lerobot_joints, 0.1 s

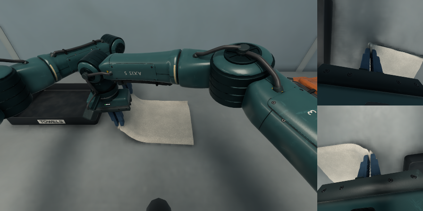R joints 98 -15 -102 59 -83 85 72, 473 129 881, 9 -9 -99, -1 100 -9, 6. L joints 89 17 -90 52 86 -76 -144, 656 124 880, 22 -10 -97, 1 -99 10, 4. Torso joints 315. Base. Head 0 40. Camera 114 0 1253, 77 0 -64, 0 -100 0
{"right_j1.pos": 97.8, "right_j2.pos": -15.1, "right_j3.pos": -102.5, "right_j4.pos": 58.5, "right_j5.pos": -82.6, "right_j6.pos": 85.0, "right_j7.pos": 72.0, "right_grip.pos": 5, "left_j1.pos": 89.0, "left_j2.pos": 17.0, "left_j3.pos": -89.7, "left_j4.pos": 52.0, "left_j5.pos": 86.4, "left_j6.pos": -75.5, "left_j7.pos": -143.6, "left_grip.pos": 4, "t1.pos": 315.0, "forward.pos": 0.0, "left.pos": 0.0, "turn_left.pos": 0.0, "pan.pos": 0.0, "tilt.pos": 40.1}

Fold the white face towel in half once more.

{"right_j1.pos": 98.4, "right_j2.pos": -14.0, "right_j3.pos": -102.2, "right_j4.pos": 60.4, "right_j5.pos": -82.8, "right_j6.pos": 84.5, "right_j7.pos": 72.8, "right_grip.pos": 5, "left_j1.pos": 89.4, "left_j2.pos": 16.9, "left_j3.pos": -89.6, "left_j4.pos": 52.4, "left_j5.pos": 86.2, "left_j6.pos": -75.5, "left_j7.pos": -143.2, "left_grip.pos": 4, "t1.pos": 315.1, "forward.pos": -0.1, "left.pos": 0.0, "turn_left.pos": 0.0, "pan.pos": 0.0, "tilt.pos": 40.1}
